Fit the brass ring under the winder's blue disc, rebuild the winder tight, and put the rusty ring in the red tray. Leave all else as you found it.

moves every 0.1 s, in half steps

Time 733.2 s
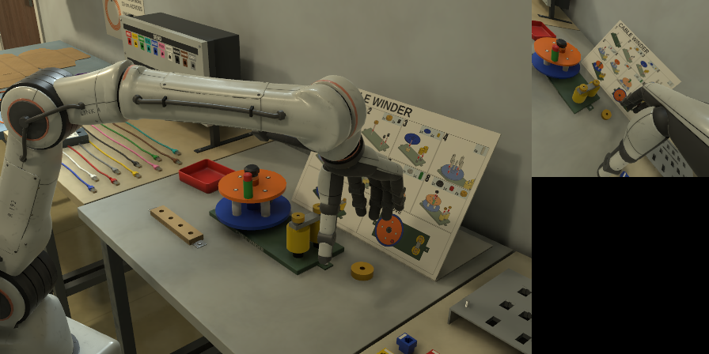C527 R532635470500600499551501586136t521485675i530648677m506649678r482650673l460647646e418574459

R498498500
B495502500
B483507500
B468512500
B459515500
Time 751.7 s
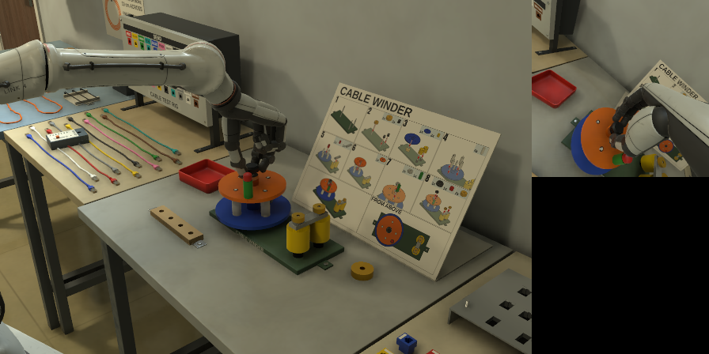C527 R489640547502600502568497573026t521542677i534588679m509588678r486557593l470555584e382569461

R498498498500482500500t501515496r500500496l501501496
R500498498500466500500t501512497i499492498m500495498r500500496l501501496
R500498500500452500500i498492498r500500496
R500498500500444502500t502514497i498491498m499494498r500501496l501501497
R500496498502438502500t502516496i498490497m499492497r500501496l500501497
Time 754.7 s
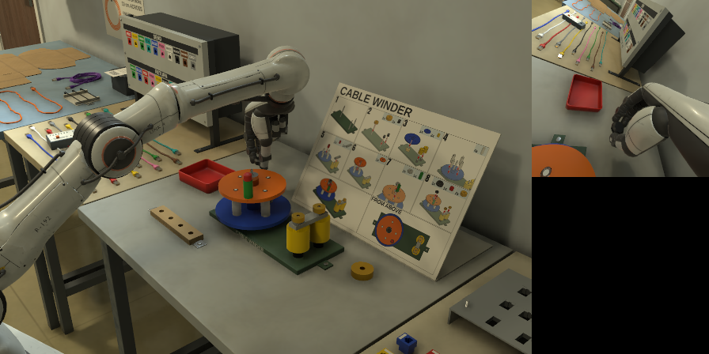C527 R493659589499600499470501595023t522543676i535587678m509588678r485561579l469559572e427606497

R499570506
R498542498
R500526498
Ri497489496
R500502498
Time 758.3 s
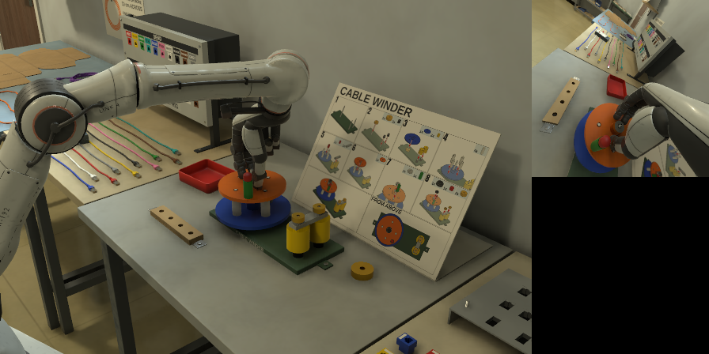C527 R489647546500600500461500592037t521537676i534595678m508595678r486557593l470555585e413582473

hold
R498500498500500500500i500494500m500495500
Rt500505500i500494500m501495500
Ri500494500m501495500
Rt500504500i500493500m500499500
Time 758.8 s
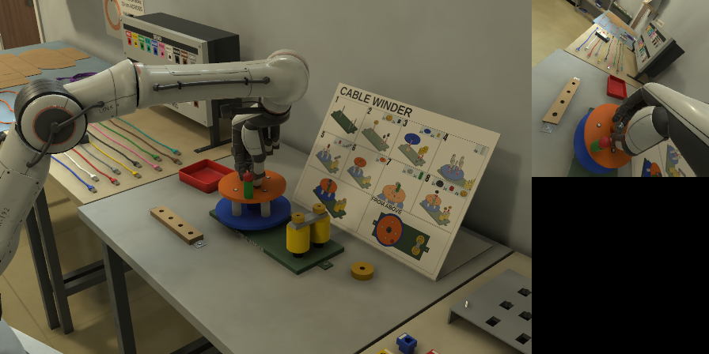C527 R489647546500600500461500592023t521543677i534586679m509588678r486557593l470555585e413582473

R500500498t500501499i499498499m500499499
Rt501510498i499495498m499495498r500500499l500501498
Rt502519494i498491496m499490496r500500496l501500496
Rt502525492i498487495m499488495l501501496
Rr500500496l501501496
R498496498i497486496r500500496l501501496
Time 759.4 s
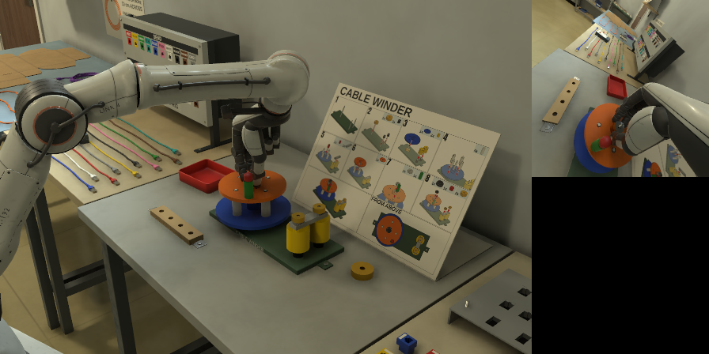C527 R489647546500600500461500592018t522546676i534585678m508586677r486557590l470556581e413582473

R498492498r500501496
R498486498r500501496l500501497
R498480498r500501496l500501497
R498478498
R500484498r500501496l500501497
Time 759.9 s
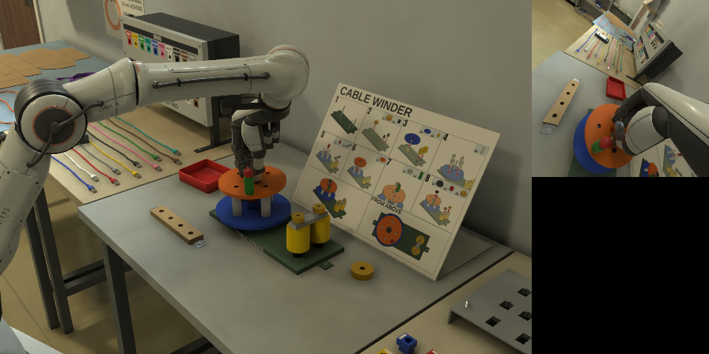C527 R489644546500600500461500592018t521546676i534585678m508586677r486558583l470558575e413582473

R500492498
hold
Rr499502498l500501499
R498492498
R498472498
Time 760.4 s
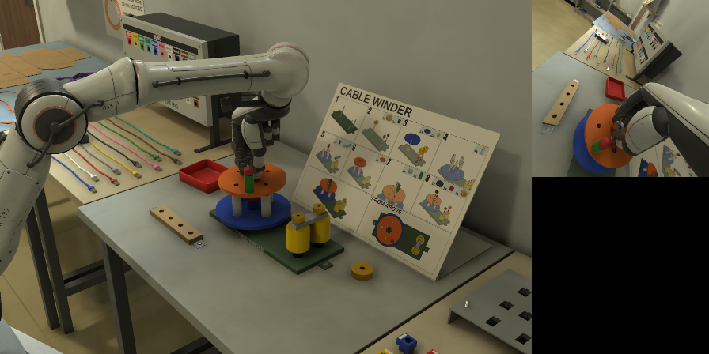C527 R489643546500600500461500592018t521546676i534585679m508586677r486560580l469559573e413582473

R498450498
R497436494
R496436486
R489442465
R480452442
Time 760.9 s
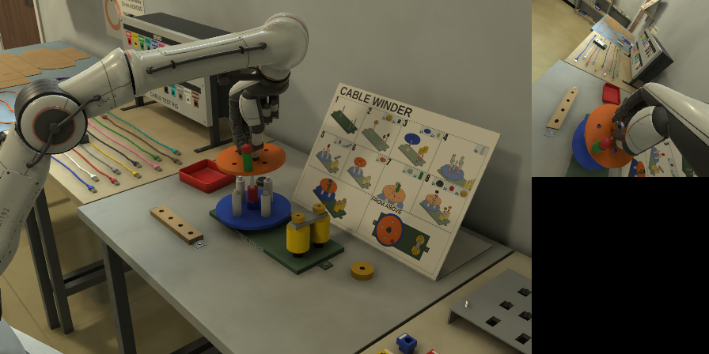C527 R488628543500600500461500592018t521546676i534585678m508586677r485560580l469559573e413582472

R474470419
R470494405
R470520401
R470542405
R474562415
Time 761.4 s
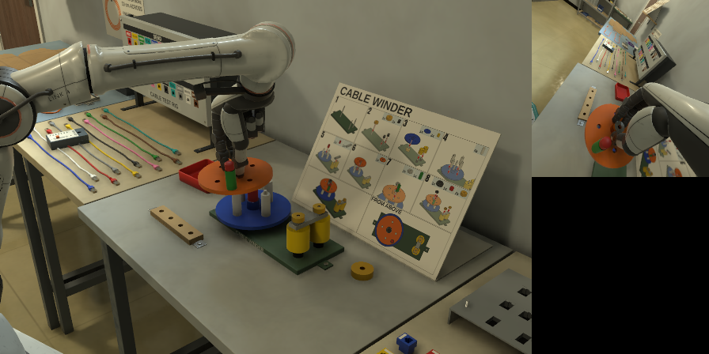C527 R481629518501600501461499592018t520546676i534585678m508586677r485560580l469559573e399573461

R477574426
R480582428
R480584432
R482588448
R487592467
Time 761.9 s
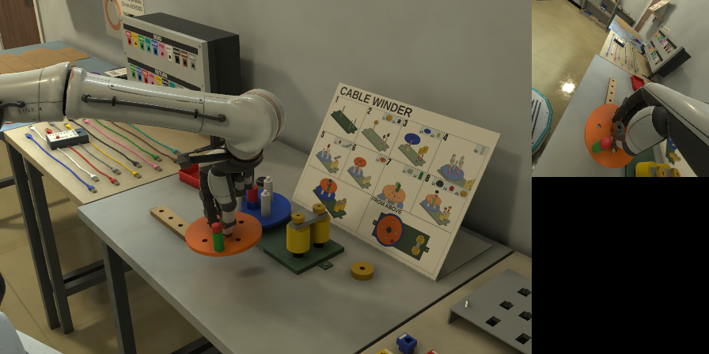C527 R476652500500600501461499592018t520546676i534585678m508586677r485560580l469559573e392571456

R494584485498500500500
R497566494
R498540500
R498520500
R500506500
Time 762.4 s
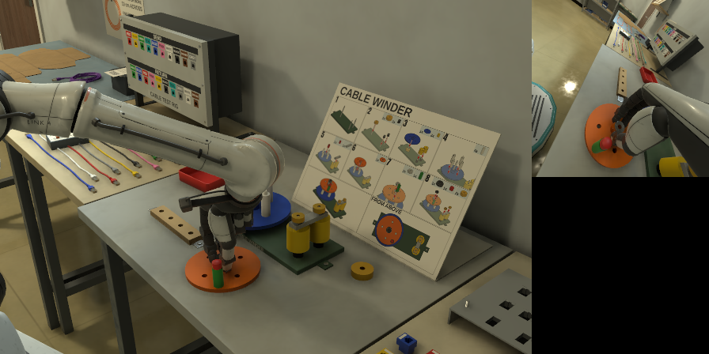C527 R475668498500600500461500592018t520546676i534585678m508586677r485560580l469559573e395572456

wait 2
R498498500
hold
R498498500500500500500
hold
R500500500t502514496i498491497m500494498
Rt500502500i500498500m500499500
R500502498t500499500i500501500m500501500
Rt500499500i500502500m500501500
Rt500498500i500502500m500502500
Rt500497500i500503500m500502500
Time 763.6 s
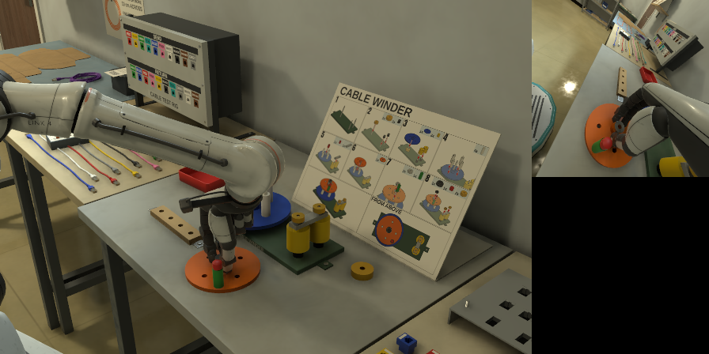C527 R475668498500600500461499592022t520544676i534587679m508588678r485560580l469559573e396572456

R500494500t501494500i499508500m500505500r500499502l501498503
R500470500t501493500i499509499m501506499r501499505l500498503
R500440502t501497500i500505499m501504500r501496507l500497508
R505418507t500501500i500501499m501501500r501498508l500499505
R517410520i500498500r499500506
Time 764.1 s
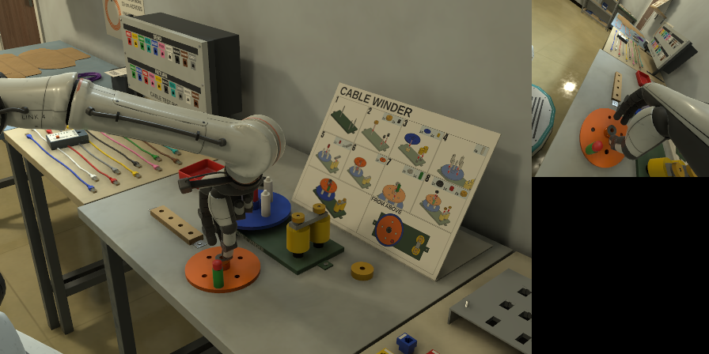C527 R476657499500600501461500592035t521538676i534595678m509594678r487557587l469556579e393571456

R533418536r499501505l501500502
R547430548498498500500r499500503l501500502
R557440557r500500503l501500502
R557448562500498500500r500499502l500500502
R555454571l500500502
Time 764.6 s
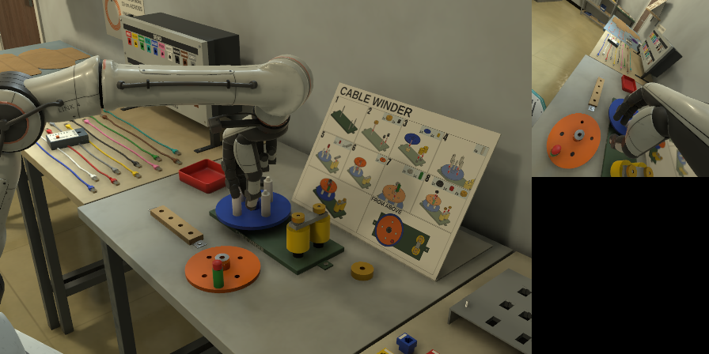C527 R489638512500600499460501592032t521540676i533593678m509593678r486557593l469557582e406576461

R548462578502498500500
R537472588502496498500l501499501
R526486595502496498500l501499501
R512500599
R504512600502498498500
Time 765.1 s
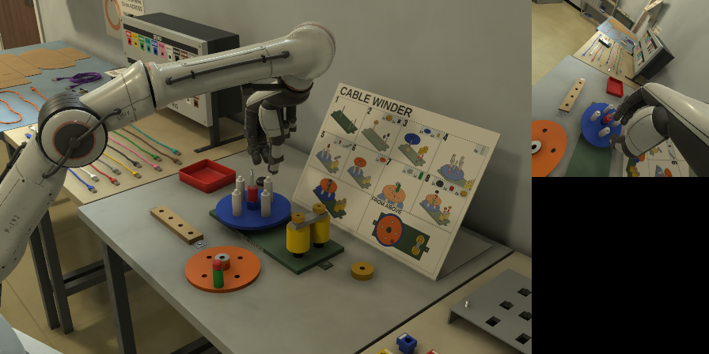C527 R498632536499600499457501591032t521540676i533593678m509593678r486557594l470555584e423588473

R499524593
R499542579502498498500
R499568549
R499582522
R499572506504500499500
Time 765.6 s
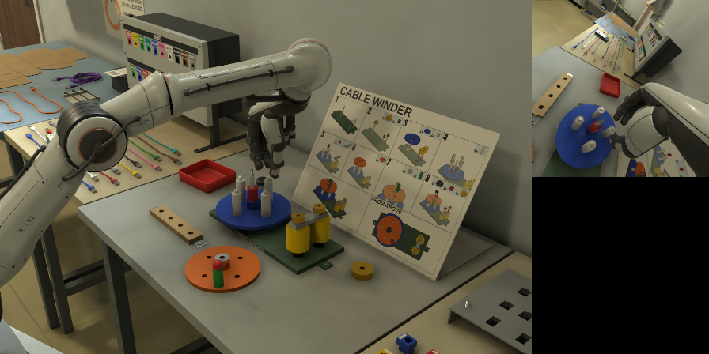C527 R498646553500600498456501590032t521540676i533593678m509593678r486557594l470555584e426594480

R498550500
R498532498
R498516500
R498506500
hold
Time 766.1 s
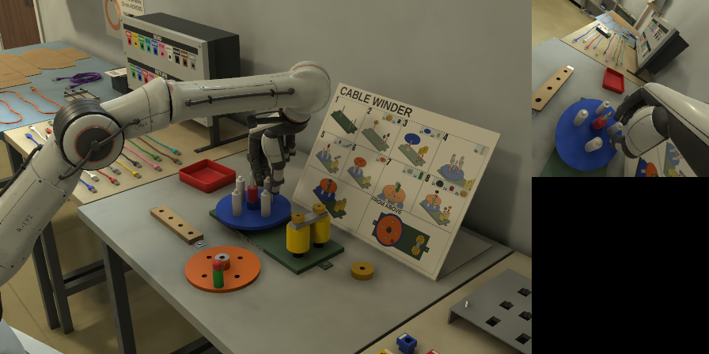C527 R498655554500600500456500590032t521540676i533593678m509593678r486557594l470555584e425593480

hold
Rm500499500
Rt500504500i500496500m500496500
hold
Rm500496500
Rt500503500i500496500m500496500
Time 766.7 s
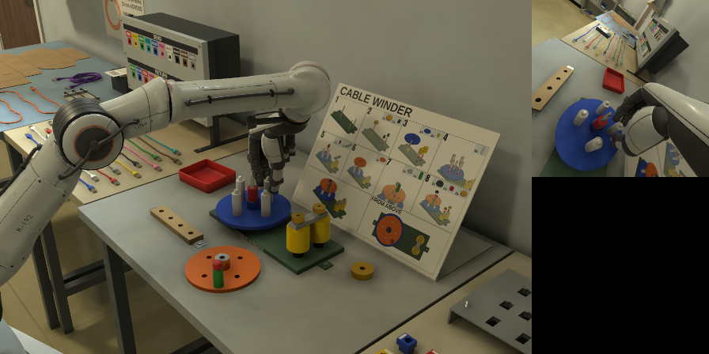C527 R498655554500600500456500590024t521544676i533589678m509589678r486557594l470555584e425593480

Rt500503500i500496500m500496500
Rm500496500
Rt500503500i500496500m500496500
Rt500503500i500496500m500496500
Rt500503500i500496500m500495500
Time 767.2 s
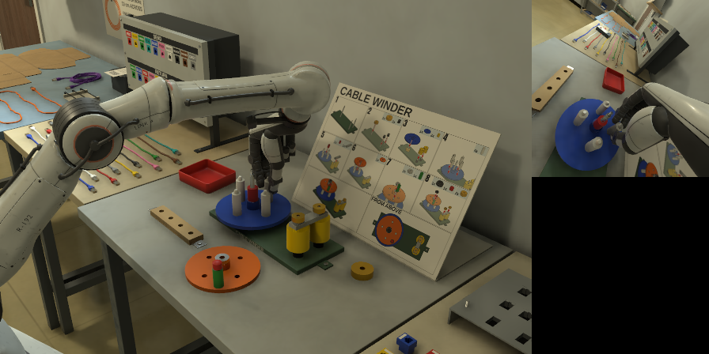C527 R498655554500600500456500590014t521548676i533583678m509583678r486557594l470555584e425593480

Rt500499500i500498500m500495500
Rt501500500i500499500m499500500
Rt500505499i500498499m500500499r500501499l500500499
Rt501510498i500497499m500499499r500500496l501500496
R500496498t500507498i500498499m500498499l501501496
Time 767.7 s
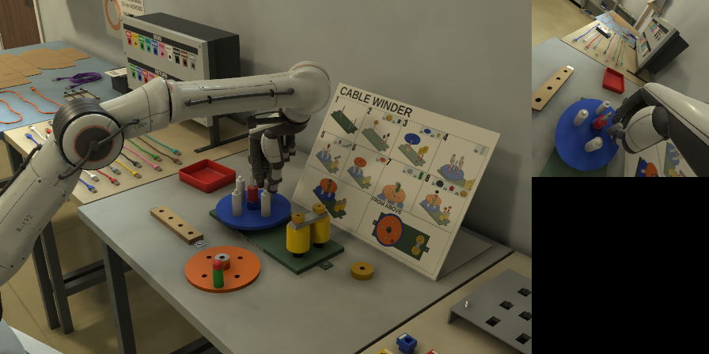C527 R498655554500600500456500590012t521549676i534582678m509582678r486557591l470556582e425593480

R498492498i499497499m500497499r500500496l501501496
R498484498t500506498r500500496l501501496
R498476500i499495499m500496499r500500496
R498460500r500501496l500501497
R496446499t501507498r500501496l500501497
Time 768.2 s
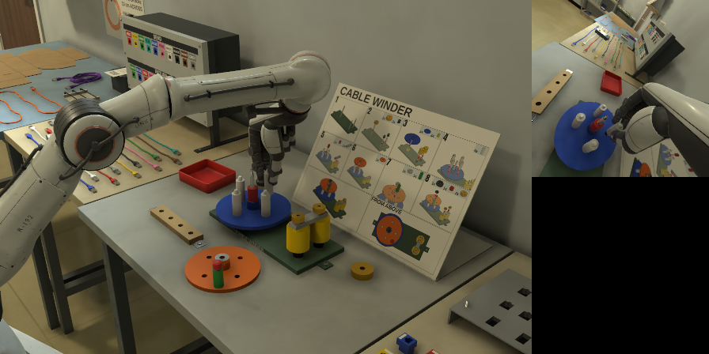C527 R498648554500600500456500590011t521549676i534582678m509581678r486557585l470557577e425593480

R490424501m499496498r500501496l500501497
R480414505t501508498r500501496l500501497
R454428515t501509498i499495498
R429456524t501510497m500496498r499502498l500501498
R411478531l500501499
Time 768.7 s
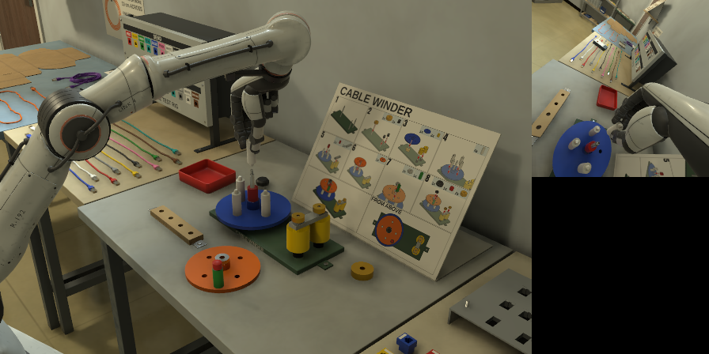C527 R487631558500600500456500590010t522550676i534582678m508580677r486559581l469559573e419589480

R405496530i499494498r499502499
R402508522r500502499
R403516512
R405528499
R409536487
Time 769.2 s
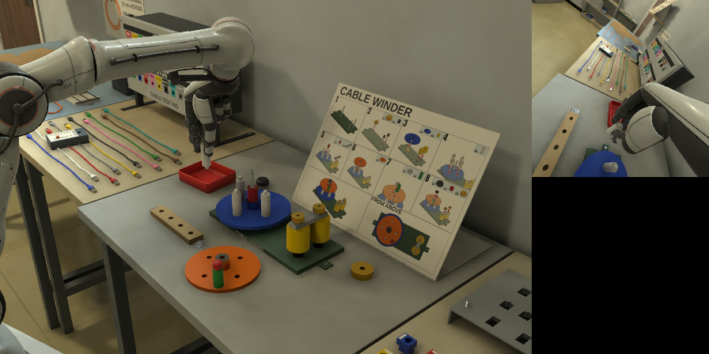C527 R463635562501600500456501590010t522550676i534582678m509580677r486561580l469559572e398575473

R414544476
R419548467
R424548466
R428546466
R444534474
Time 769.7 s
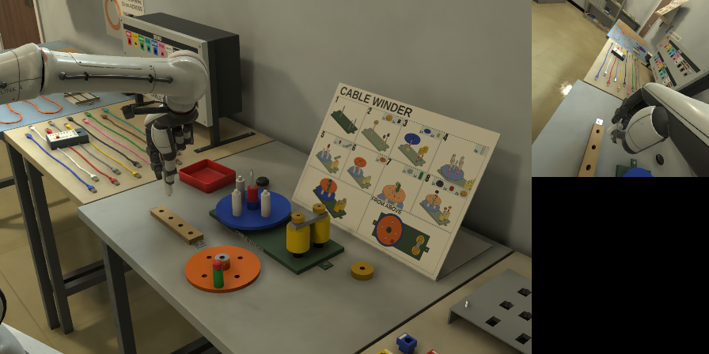C527 R439649554501600500456500590010t522550676i534582678m509580677r486561580l469559572e380569462

R461522483
R483510492
hold
hold
R500498498
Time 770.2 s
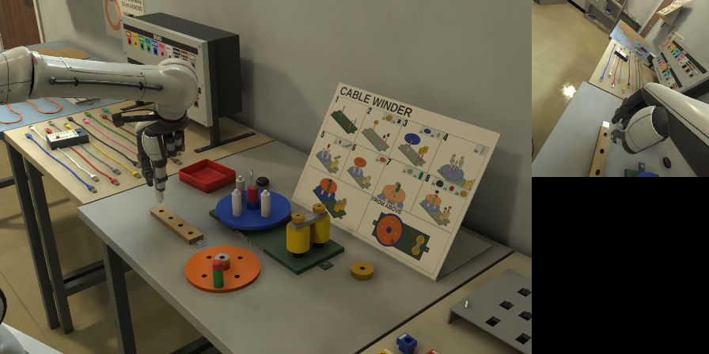C527 R436651552500600500456500590010t522550676i534582678m509580677r486561580l469559572e377568459

hold
R500502500
R500504500
R500506500
R502508502
R502508502
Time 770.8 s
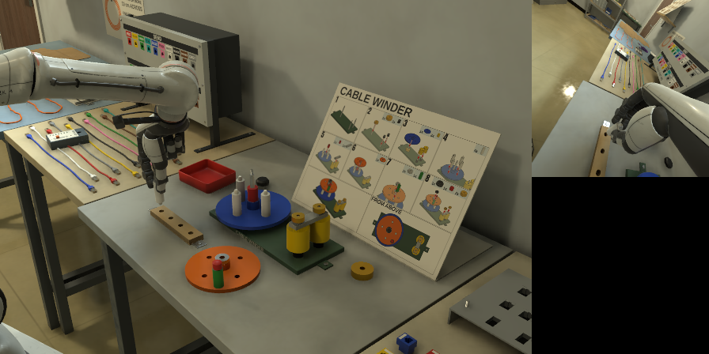C527 R436653553500600500456500590010t522550676i534582678m509580677r486561580l469559572e377568460

R500508500
R500508500
R500508500
R500508500
R500508500t501509498i498493498
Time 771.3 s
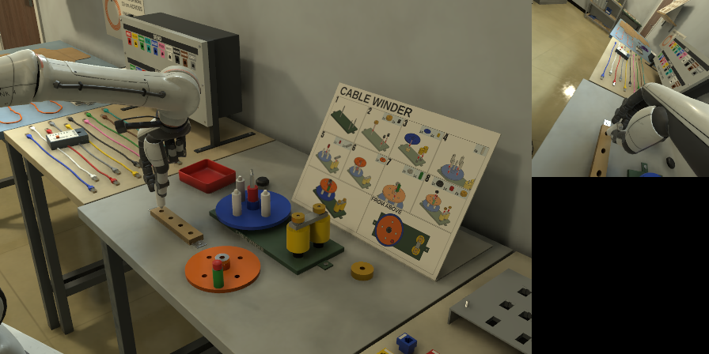C527 R436655553500600500456500590010t522550676i534582678m509580677r486561580l469559572e378569460

R500508498
R500508498
R500508498
R500508500
R500508500
